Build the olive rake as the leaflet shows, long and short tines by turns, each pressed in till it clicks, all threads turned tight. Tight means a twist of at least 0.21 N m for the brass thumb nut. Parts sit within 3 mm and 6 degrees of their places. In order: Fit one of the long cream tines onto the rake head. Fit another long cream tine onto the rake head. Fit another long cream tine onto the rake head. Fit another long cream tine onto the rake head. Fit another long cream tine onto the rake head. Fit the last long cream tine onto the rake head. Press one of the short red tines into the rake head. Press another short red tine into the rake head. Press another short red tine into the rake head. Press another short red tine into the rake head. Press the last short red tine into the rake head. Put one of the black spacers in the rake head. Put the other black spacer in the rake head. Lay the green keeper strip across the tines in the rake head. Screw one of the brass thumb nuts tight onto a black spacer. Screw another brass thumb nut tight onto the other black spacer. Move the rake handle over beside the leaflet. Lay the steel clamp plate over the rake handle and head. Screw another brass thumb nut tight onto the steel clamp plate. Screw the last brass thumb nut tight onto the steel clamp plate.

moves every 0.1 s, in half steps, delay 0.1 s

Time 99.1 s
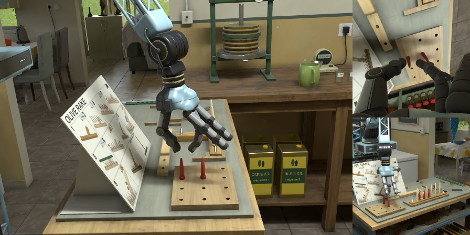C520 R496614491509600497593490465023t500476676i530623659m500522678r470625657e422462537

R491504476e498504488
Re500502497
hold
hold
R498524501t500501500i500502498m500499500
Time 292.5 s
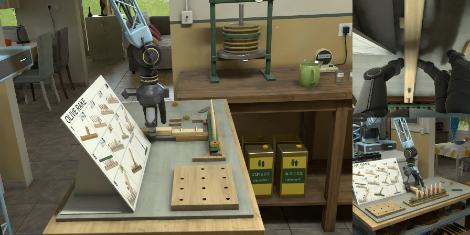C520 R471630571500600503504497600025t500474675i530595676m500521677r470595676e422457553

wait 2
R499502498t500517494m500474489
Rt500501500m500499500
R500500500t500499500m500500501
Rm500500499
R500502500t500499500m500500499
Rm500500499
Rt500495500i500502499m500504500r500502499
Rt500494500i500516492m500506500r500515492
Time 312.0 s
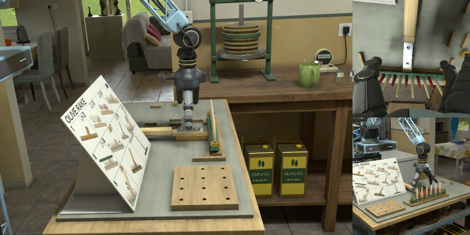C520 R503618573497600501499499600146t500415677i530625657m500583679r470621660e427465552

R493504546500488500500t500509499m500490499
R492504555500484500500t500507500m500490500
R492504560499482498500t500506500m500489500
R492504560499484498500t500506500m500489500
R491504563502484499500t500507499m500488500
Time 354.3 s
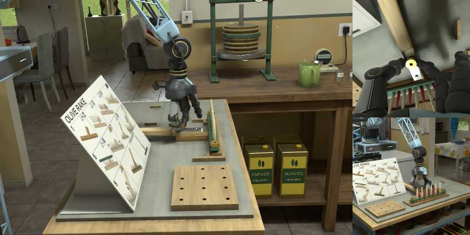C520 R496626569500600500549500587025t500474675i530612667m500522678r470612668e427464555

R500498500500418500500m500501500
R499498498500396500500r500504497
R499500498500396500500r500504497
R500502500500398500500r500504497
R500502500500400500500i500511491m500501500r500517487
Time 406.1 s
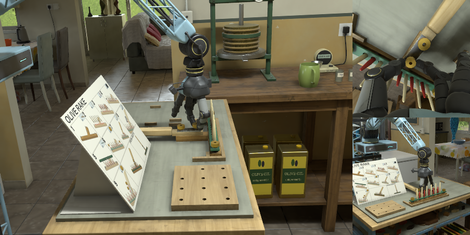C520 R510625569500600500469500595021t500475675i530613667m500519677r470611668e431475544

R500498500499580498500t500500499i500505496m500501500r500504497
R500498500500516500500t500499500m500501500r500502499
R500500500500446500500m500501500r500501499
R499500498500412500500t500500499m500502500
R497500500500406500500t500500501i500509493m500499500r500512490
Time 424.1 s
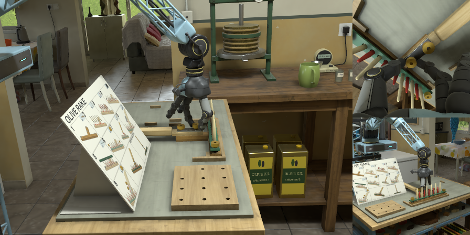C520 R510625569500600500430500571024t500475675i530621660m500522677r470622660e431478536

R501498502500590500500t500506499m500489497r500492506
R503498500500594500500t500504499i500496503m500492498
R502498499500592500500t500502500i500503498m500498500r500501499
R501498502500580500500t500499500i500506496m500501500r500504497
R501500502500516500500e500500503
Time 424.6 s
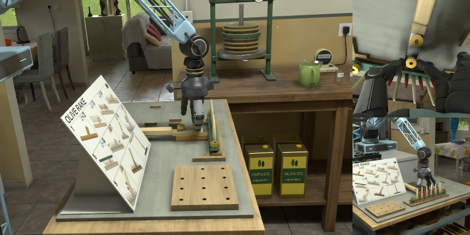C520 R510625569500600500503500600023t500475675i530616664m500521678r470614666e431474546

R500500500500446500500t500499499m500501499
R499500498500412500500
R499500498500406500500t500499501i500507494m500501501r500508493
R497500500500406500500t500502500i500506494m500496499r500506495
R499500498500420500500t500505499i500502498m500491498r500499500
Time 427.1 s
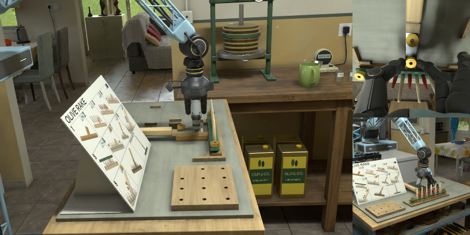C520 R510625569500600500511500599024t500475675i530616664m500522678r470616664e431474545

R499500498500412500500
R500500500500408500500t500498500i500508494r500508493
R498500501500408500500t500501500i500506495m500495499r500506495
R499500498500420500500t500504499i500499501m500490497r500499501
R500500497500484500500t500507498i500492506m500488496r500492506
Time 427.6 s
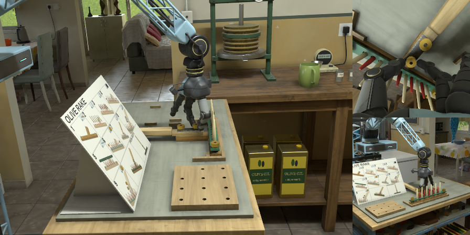C520 R510625569500600500436500577025t500474675i530623659m500522678r470622659e431478535

R502500499500554500500r500492506
R501500502500590500500i500492506m500488497r500492506
R501498502500596500500t500504499m500492498
R502498499500594500500t500501500i500501500m500498500r500501500
R500500500500580500500t500499500i500504497m500501500r500504497
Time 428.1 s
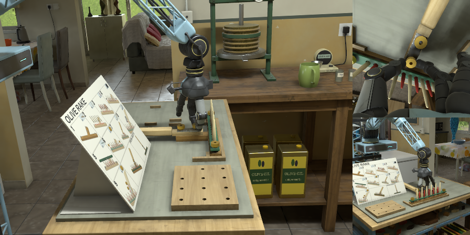C520 R510625569500600500487500599022t500476675i530612667m500521678r470612667e431475544

R500500500500514500500
R500500500500444500500i500503497m500501500
R499500498500412500500i500504497
R499500498500408500500t500499501i500512490r500509493
R498500501500408500500t500501500i500511491m500494499r500506495e498522453
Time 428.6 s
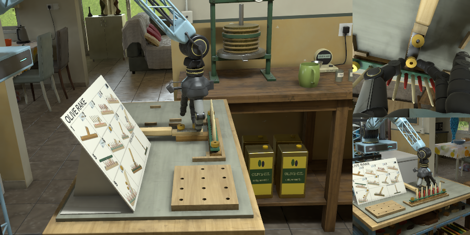C520 R510625569500600500466500594026t500474675i530614666m500523678r470617663e431477539

R500500500500420500500t500505499i500504496m500489497r500499501
R500500497500484500500t500507498i500496503m500488496r500492506
R499500498500554500500i500491507
R500500500499588498500i500492506m500488496r500492506
R502500499500596500500t500504499i500496503m500491497
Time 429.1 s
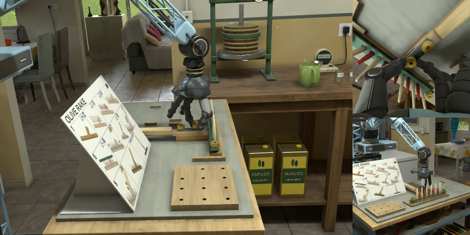C520 R510625569500600500452500588022t500476675i530616665m500521677r470615665e431477539

R500498500500596500500t500501500i500502498m500497500r500501500
R500500500500580500500t500499500i500505496m500501500r500504497
R500500500500514500500i500505496m500501500
R500500500500446500500t500499500m500501500r500503497
R499500498500412500500m500502500r500504497
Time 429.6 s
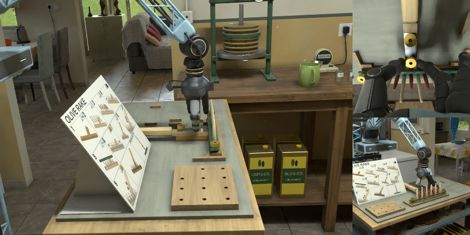C520 R510625569500600500500500600024t500474675i530617663m500522678r470613667e431475543

R499500498500406500500i500507494m500499500r500512490
R500500500500406500500t500503499i500505496m500494498r500511491
R500500500500420500500t500506499i500497502m500489497r500504497
R500500500500482500500t500507498i500492506m500488496r500496503
R499500498500548500500r500492507
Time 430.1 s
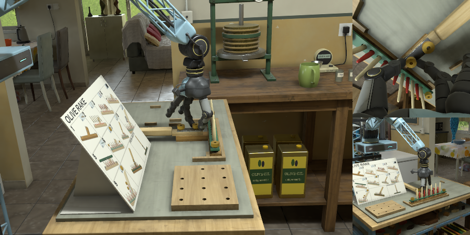C520 R510625569500600500430500571022t500476675i530620661m500521678r470620661e431479535

R500500500500580500500i500492506m500488496r500491506
R500498500500586500500t500504499i500495503m500491498r500495503
R500498500500586500500t500501499i500501500m500497499r500502499
R500500500500578500500t500499500i500504497m500501500r500505496
R500500500500548500500r500506496e501494517
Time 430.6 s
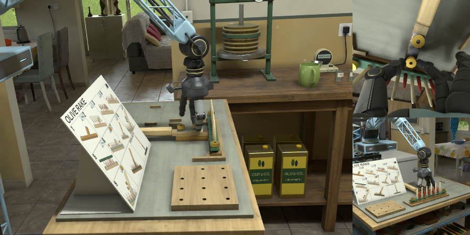C520 R510625569500600500495500600022t500475675i530613666m500521678r470609670e431475545

R500498500500518500500t500499500i500502498m500501500r500506496
Rm500501500
R500500500t500499500m500501500r500506495
R500500500500492500500
R500500500500464500500r500504497
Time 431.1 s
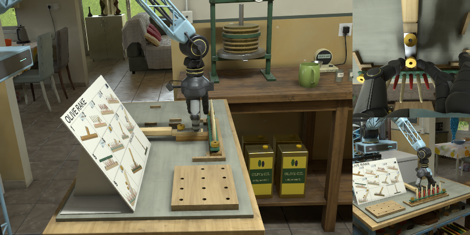C520 R510625569500600500510500600026t500474675i530616664m500523678r470614666e431474545

R499500498500432500500
R499500498500418500500
R500500500500416500500t500500501i500509493m500499500r500509492
R498500501500416500500
R499500498500430500500t500502500i500505496m500494499r500506495
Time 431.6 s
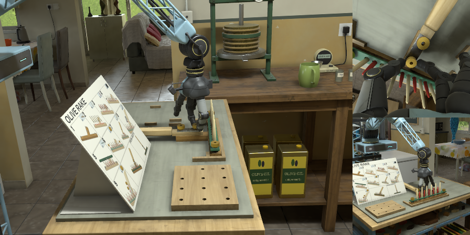C520 R510625569500600500447500585027t500473676i530620661m500523678r470619662e431478536

R500500500500492500500t500505498i500494505m500490497r500500499
R500500500500556500500t500507498m500488496r500495504
R501500502499588498500i500492506r500491507
R503498500499594498500i500496503m500492498r500496503
R503498500500594500500t500501500i500501499m500498500r500504497
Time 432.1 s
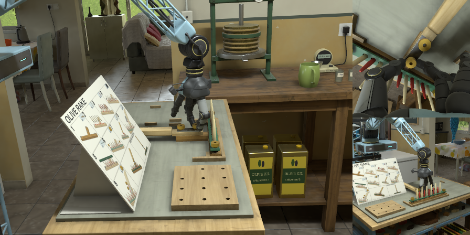C520 R510625569500600500469500595022t500476675i530616664m500521677r470612667e431476542

R503500500502580499500t500499500i500505496m500501500r500508494
R503498500500516500500m500501500
R499500498500446500500t500499500m500501500
R499500498500412500500t500499500m500501500
R499500498500406500500i500505496m500499500r500506494
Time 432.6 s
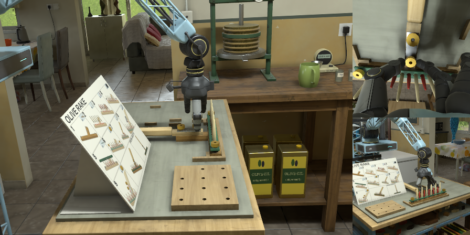C520 R510625569500600500483500599025t500474676i530619661m500522678r470619662e431476541

R498500501500406500500t500503499i500503498m500494498r500505496e497522451
R499502498500420500500t500506499i500496503m500489497r500501499
R500500497500486500500t500508498i500492506m500488496r500495504
R500500500500556500500t500506498i500492506r500491507
R501500502500588500500i500492506m500487496
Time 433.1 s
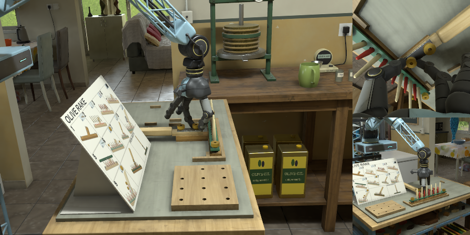C520 R510625569500600500438500579022t500476675i530617663m500521678r470619662e431478536

R502498499500594500500t500504499i500495504m500491497r500496503
R502498499500594500500t500502500i500501500m500498500r500502498
R501500502500580500500t500501500i500504497m500501500r500505496
R500498500500516500500t500499500
R500500500500446500500i500502498m500502500
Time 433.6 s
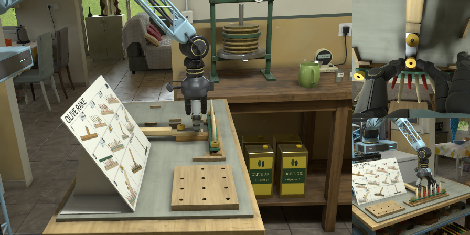C520 R510625569500600500511500599024t500475676i530615665m500522678r470616664e431475545

R499500498500412500500m500502500
R499500498500406500500i500509493m500499500r500507494
R500500500500406500500t500503499i500506495m500493498r500504496
R500500500500420500500t500506498i500497502m500488496r500497503
R500500500500486500500t500507498i500492506m500487496r500492506
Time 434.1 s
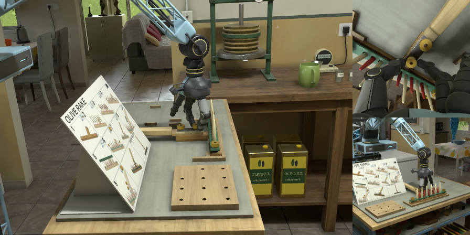C520 R510625569500600500436500577024t500475675i530622659m500522678r470622659e431479534

R499500498500556500500i500492506
R500500500500588500500i500492505r500491507
R500500500500594500500t500504499i500495503m500492498r500499501e502484537
R500500500500594500500t500501499i500501500m500498499r500504497
R500500500500580500500t500500499i500505497m500501500r500506495
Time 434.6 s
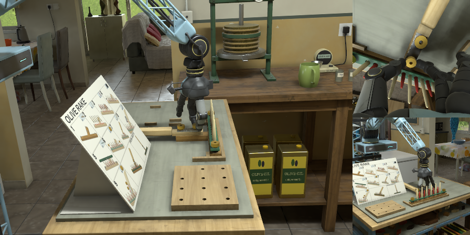C520 R510625569500600500486500599022t500476675i530610667m500521678r470610669e431475543

R500500500500516500500t500499500
R498500501500446500500m500501500
R499500498500412500500t500499500i500501499
R500500500500406500500t500499501i500509492m500499500r500515488
R500500500500406500500t500502500i500507495m500494499r500513489
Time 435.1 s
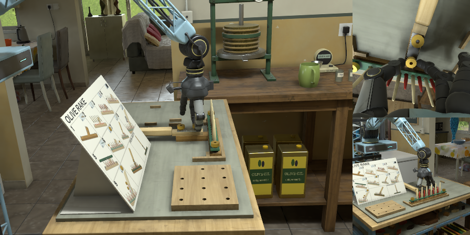C520 R510625569500600500466500594026t500474675i530615664m500523678r470610669e431477538

R499500498500420500500t500505499i500498501m500489497r500508494
R499498498499486498500t500506498i500492506m500488496r500496503
R500500500499556498500t500506498i500491507m500488496r500492506
R501500502500588500500i500495504r500492506
R502498499500594500500t500504499m500492498r500496503
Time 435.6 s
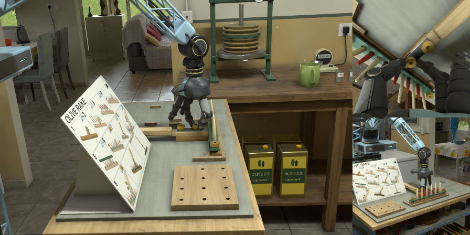C520 R510625569500600500453500588021t500475675i530610669m500520677r470615665e431477539

R502498499500594500500t500502500i500503498m500498500r500502498
R500500500500580500500t500499500m500501500r500505496
R500500500500514500500
R500500500500446500500t500499500m500501500
R499500498500412500500m500501500
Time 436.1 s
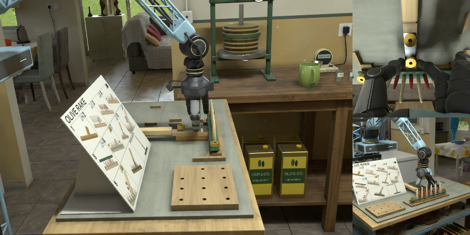C520 R510625569500600500499500600024t500474675i530612668m500522678r470617663e431475543

R499500498500406500500i500513489m500499500r500507494e497520448
R499500498500408500500t500503499i500512490m500494498r500505496
R499500498500420500500t500505499i500506495m500489497r500497502
R500500500500484500500t500507498i500497502m500487496r500492506
R500500500500556500500i500493505
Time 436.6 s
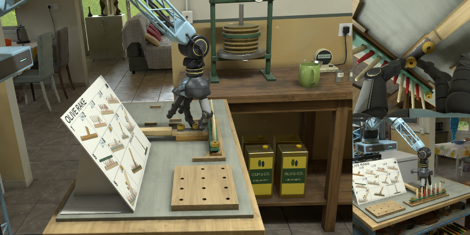C520 R510625569500600500430500571022t500476675i530618663m500521678r470620661e431479534

R503500500500590500500i500494504r500492506
R502500499500594500500t500504499i500499501m500492497r500495503
R502500499500594500500t500501499i500505497m500497499r500501500
R501500502500580500500t500499500i500508495m500501500r500504497
R500500500500514500500
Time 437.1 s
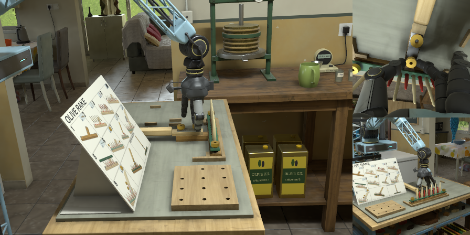C520 R510625569500600500503500600022t500475675i530610669m500521678r470613666e431475545

R500500500500446500500t500499500m500501500r500502498
R499500498500412500500i500501499m500502500
R499500498500406500500t500500501i500511491m500501500r500510492
R497500500500406500500t500499501m500499500r500509493
R499500498500420500500t500502500i500507494m500494499r500505496
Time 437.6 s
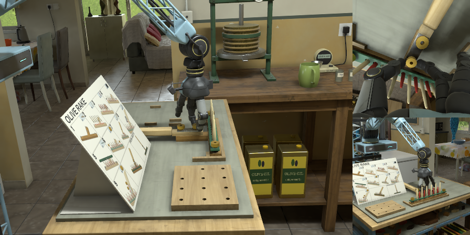C520 R510625569500600500449500586027t500474675i530618663m500524678r470620661e431478536

R500500500500482500500t500505499i500498501m500489497r500494505
R500500500500548500500i500493506m500490497
R501500502500580500500t500505499i500492506m500489497r500492506
R503500500500586500500i500495504m500492498r500496503e502486534
R503500500500586500500t500501499i500501499m500498499r500501499
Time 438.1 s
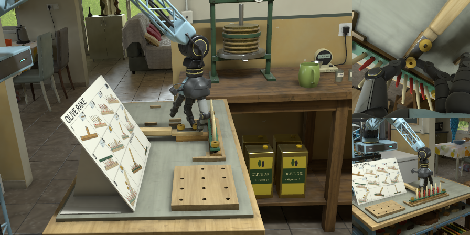C520 R510625569500600500464500593022t500475675i530616664m500520678r470615664e431477540

R502500499500580500500t500499500i500506495m500501500r500505496
R503500500499550498500m500501500
Rt500499500m500501500
R499500498500502500500t500499500i500501499m500501500
R499500498t500499500m500502500
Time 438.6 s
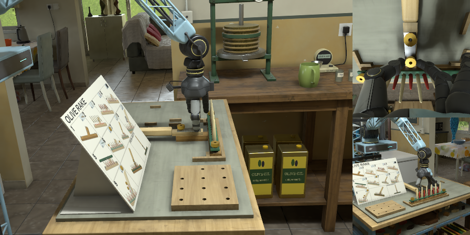C520 R510625569500600500510500600025t500474675i530620660m500522678r470619661e431475545

R498500501500494500500
R498500501500464500500
R499500498500432500500i500501499m500501500r500502499
R499500498500418500500
R500500500500416500500t500501500i500504496m500499500r500504496
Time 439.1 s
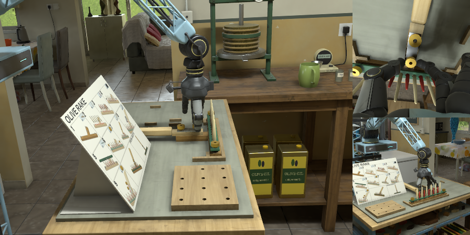C520 R510625569500600500476500597028t500473676i530620660m500524678r470621660e431477539

R498500501500416500500i500504497
R499500498500430500500t500503499i500501500m500494498r500501499
R500500500500492500500t500502500i500502499m500498500r500504497
R500500500500556500500t500501500i500499501m500496499r500504496
R501500502500588500500t500503499i500498502m500492498r500501499
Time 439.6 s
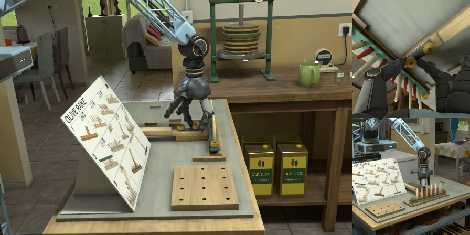C520 R510625569500600500439500579025t500475675i530624657m500523678r470622660e431478536

R500500500500594500500t500504499i500496503r500498502
R500498500500594500500t500502500i500499500m500499500r500499502e502486537
R500498500500580500500t500499500i500502498m500503501
R500500500500514500500i500503498
R500500500500444500500i500503498m500503500r500501499
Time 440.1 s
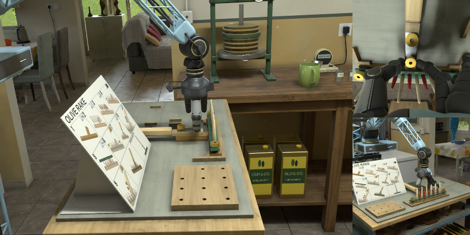C520 R510625569500600500511500599025t500474676i530623658m500522678r470620661e431475544

R499500498500412500500
R499500498500408500500m500499500r500505495
R498500501500408500500t500503499i500498501m500494498r500504496
R500500500500420500500t500506498i500495505m500489497r500500499
R500500500500484500500t500507498i500492507m500488496r500495504
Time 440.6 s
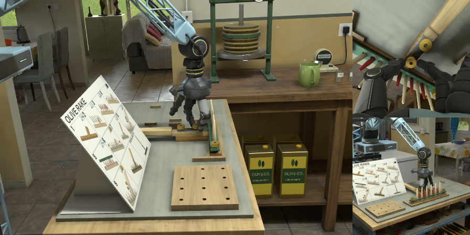C520 R510625569500600500436500577025t500474675i530623658m500522678r470619662e431480533

R499500498500554500500i500492506r500494505
R500500500500588500500i500492506r500495504
R500500500500594500500t500504499i500496503m500493498
R500500500500594500500t500502500i500503498m500498500r500501499
R500500500500580500500t500500499i500505496m500501500r500503498
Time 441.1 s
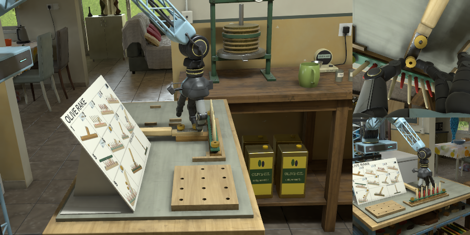C520 R510625569500600500486500599022t500475675i530614665m500520677r470611668e431476543

R500500500500516500500t500499500m500501500
R498500501500446500500m500501500
R499500498500412500500m500501500
R500500500500406500500t500498501i500506495m500501501r500512490
R500500500500406500500t500501500i500504496m500496499r500510491
